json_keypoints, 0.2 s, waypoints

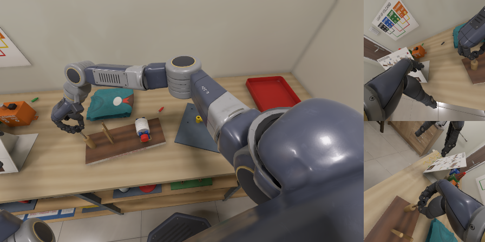R 601 86 174, -1 2 -100, 27 96 2, 14, tips 14 30 125, 24 58 126, 6 59 126, -10 43 56, -22 42 51. L 572 265 259, 0 0 -100, -100 0 0, 96, tips 15 12 123, 21 -106 124, 4 -106 125, -13 -107 122, -28 -104 102. Base. Camera 95 -41 676, 49 -34 -80, -57 -82 0
{"right": {"points": [602.2, 83.4, 293.8, 596.6, 69.5, 173.5, 605.9, 101.9, 174.1], "thumb": [14.5, 30.0, 124.5], "index": [24.5, 58.3, 126.3], "middle": [6.4, 59.2, 125.6], "ring": [-10.4, 43.3, 55.5], "little": [-22.1, 41.8, 50.7]}, "left": {"points": [572.2, 265.4, 378.7, 513.9, 265.4, 258.9, 629.9, 265.4, 258.6], "thumb": [15.0, 12.0, 123.1], "index": [21.1, -105.7, 124.2], "middle": [4.0, -106.2, 125.3], "ring": [-12.6, -106.9, 121.5], "little": [-28.2, -104.4, 102.2]}, "base": [0.0, 0.0, 0.000]}

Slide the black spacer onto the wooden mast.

{"right": {"points": [602.3, 83.8, 278.9, 598.5, 76.3, 158.8, 604.1, 95.9, 159.1], "thumb": [16.4, 42.1, 121.5], "index": [22.0, 49.0, 123.1], "middle": [6.2, 56.7, 123.9], "ring": [-10.6, 42.9, 55.7], "little": [-21.5, 41.5, 50.9]}, "left": {"points": [572.3, 265.1, 378.7, 514.0, 265.2, 258.9, 630.0, 265.2, 258.6]}}
